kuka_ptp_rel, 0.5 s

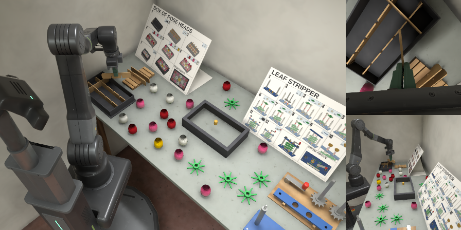R joints -15 28 88 -1 64 89, 523 55 103, 0 -1 -100, 96 29 0, 2. Torso joints 346. Base. Camera -513 -497 1151, 62 16 -77, 25 -97 0

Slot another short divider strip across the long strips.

PTP_REL {A1 -8.27, A2 -3.15, A3 7.02, A4 0.50, A5 -3.61, A6 -26.82}
GRIP(0.0)
